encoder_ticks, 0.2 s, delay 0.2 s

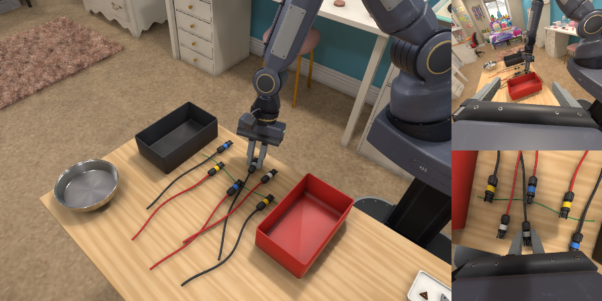R joints 39 31 -6 116 29 12 88, 376 -416 18, 30 10 -95, 30 -95 0, 17. L joints 4 39 4 90 49 78 41, 467 25 280, -23 -92 -31, -91 31 -26, 110. Torso joints 515. Camera 843 -87 657, -51 -47 -72, -67 74 -1
2492,2401,1975,3368,2373,2186,3053,17,2090,2490,2097,3067,2600,2933,2514,110,515

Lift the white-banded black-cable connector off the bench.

2490,2401,1973,3366,2373,2188,3054,14,2090,2490,2097,3067,2600,2933,2514,110,515
